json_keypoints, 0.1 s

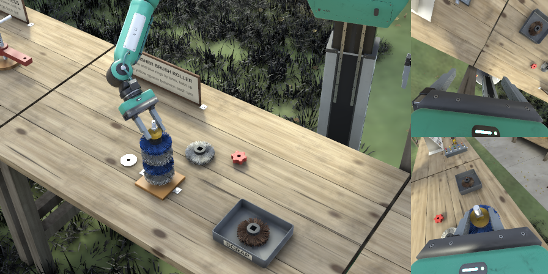R 582 -493 225, 41 67 -61, 85 -52 0, 42. L 475 249 486, 0 0 -100, 0 -100 0, 110. Camera 1862 149 1518, -69 -26 -68, -32 95 -3
{"right": {"points": [532.7, -574.1, 298.4, 555.7, -477.2, 224.6, 608.8, -509.8, 224.7]}, "left": {"points": [475.2, 249.0, 606.1, 475.0, 184.1, 486.0, 474.9, 314.1, 486.1]}}

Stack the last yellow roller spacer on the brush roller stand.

{"right": {"points": [532.9, -574.5, 286.3, 560.3, -480.2, 212.5, 605.1, -507.8, 212.6]}, "left": {"points": [475.2, 249.0, 606.1, 475.0, 184.1, 486.0, 475.0, 314.1, 486.1]}}
